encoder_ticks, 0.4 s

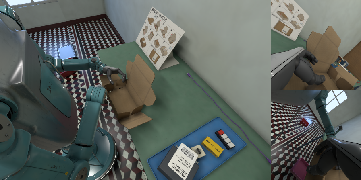R joints 9 12 -47 120 27 -74 -39, 294 34 855, 22 4 -97, 3 100 5, 49, tips 15 14 124, 21 79 125, 5 78 125. L joints 0 21 -13 91 107 -46 -9, 401 92 882, -11 -98 -15, -99 10 3, 50, tips 16 -16 124, 21 -79 125, 7 -81 125. Torso joints 355. Base. Camera 279 -422 1467, 26 55 -79, 89 -45 -2
2153,2188,1518,3416,2352,1201,1601,49,15,14,124,21,79,125,5,78,125,2042,2290,1905,3084,3270,1523,1950,50,16,-16,124,21,-79,125,7,-81,125,355,0,0,2048

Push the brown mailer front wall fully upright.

2169,2179,1528,3404,2369,1189,1606,50,15,14,124,21,79,125,3,81,126,2025,2248,1941,3034,3315,1473,1807,50,15,-13,124,22,-80,125,3,-77,125,354,0,0,2048
